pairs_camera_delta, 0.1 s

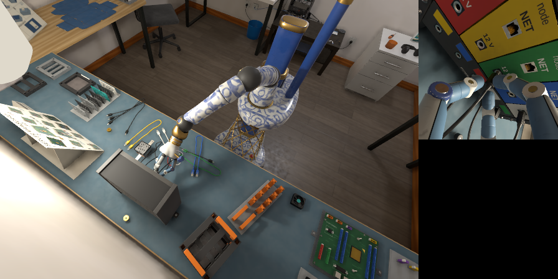R -228 149 868, -48 88 6, -85 -44 -29, 15, tips 0 -15 147, 14 8 147, -14 8 147. Base. Camera 953, 7 -52 -85

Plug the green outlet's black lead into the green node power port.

position x=+0 y=+0 z=+0 grip=-10 thumb thumb_x=+0 thumb_y=+5 thumb_z=+0 index index_x=-5 index_y=-3 index_z=+0 middle middle_x=+5 middle_y=-3 middle_z=+0 | base forward=+0 left=+0 turn_left=+0.0
